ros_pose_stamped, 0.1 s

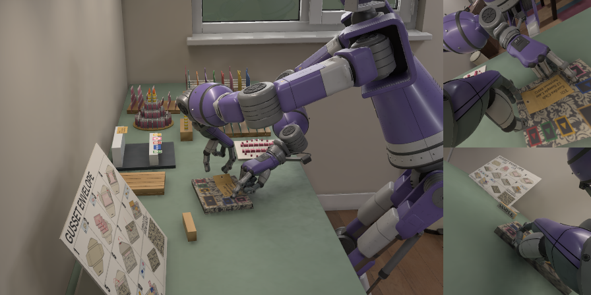R 377 201 -2, 28 29 -92, 66 64 40, 0, tips 33 78 94, 29 110 121, 5 40 64, -10 38 59. L 483 141 55, 16 10 -98, 81 55 19, 39, tips 15 -20 124, 24 -74 125, 6 -74 125, -10 -40 66. Base. Camera 132 1612 730, 21 -90 -37, -98 -22 -1
right_pose: {position: {x: 0.3771, y: 0.2007, z: -0.0022}, orientation: {x: 0.382, y: 0.901, z: 0.189, w: 0.072}}
right_gripper: {position: 0.0000}
right_thumb: {thumb_x: 0.0330, thumb_y: 0.0784, thumb_z: 0.0942}
right_index: {index_x: 0.0285, index_y: 0.1100, index_z: 0.1212}
right_middle: {middle_x: 0.0052, middle_y: 0.0397, middle_z: 0.0643}
right_ring: {ring_x: -0.0097, ring_y: 0.0380, ring_z: 0.0590}
left_pose: {position: {x: 0.4827, y: 0.1408, z: 0.0550}, orientation: {x: 0.465, y: 0.880, z: 0.081, w: 0.046}}
left_gripper: {position: 0.0394}
left_thumb: {thumb_x: 0.0147, thumb_y: -0.0196, thumb_z: 0.1244}
left_index: {index_x: 0.0241, index_y: -0.0736, index_z: 0.1249}
left_middle: {middle_x: 0.0064, middle_y: -0.0743, middle_z: 0.1252}
left_ring: {ring_x: -0.0097, ring_y: -0.0399, ring_z: 0.0658}
base: {forward: 0.0000, left: 0.0000, turn_left: 0.000}

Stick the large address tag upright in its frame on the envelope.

right_pose: {position: {x: 0.3786, y: 0.1944, z: -0.0181}, orientation: {x: 0.391, y: 0.904, z: 0.158, w: 0.068}}
right_thumb: {thumb_x: 0.0330, thumb_y: 0.0784, thumb_z: 0.0950}
right_index: {index_x: 0.0228, index_y: 0.0797, index_z: 0.1262}
right_middle: {middle_x: 0.0052, middle_y: 0.0397, middle_z: 0.0642}
right_ring: {ring_x: -0.0097, ring_y: 0.0380, ring_z: 0.0591}
left_pose: {position: {x: 0.4834, y: 0.1435, z: 0.0500}, orientation: {x: 0.468, y: 0.879, z: 0.084, w: 0.043}}
left_gripper: {position: 0.0393}
left_thumb: {thumb_x: 0.0155, thumb_y: -0.0199, thumb_z: 0.1245}
left_index: {index_x: 0.0258, index_y: -0.0731, index_z: 0.1251}
left_middle: {middle_x: 0.0067, middle_y: -0.0749, middle_z: 0.1256}
left_ring: {ring_x: -0.0098, ring_y: -0.0406, ring_z: 0.0656}
